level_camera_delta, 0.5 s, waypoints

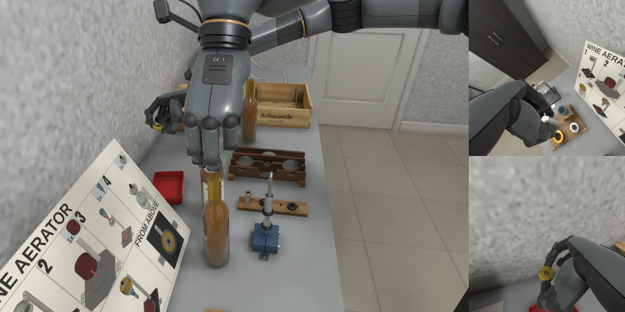R -194 406 742, -40 79 -46, -75 1 66, 11, tips 17 27 108, 25 64 109, 6 45 64, -13 42 57. L -33 241 382, 2 98 17, 12 -17 98, 11, tips 16 -32 123, 25 -60 125, 6 -60 124, -14 -43 56. Camera 616, 0 54 84, 100 -1 0

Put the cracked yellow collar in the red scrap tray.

R486548511499498502489t501504498i499494497m500500500r500499500 L500502500500500500489t502490497i500509497m500503499r500500500
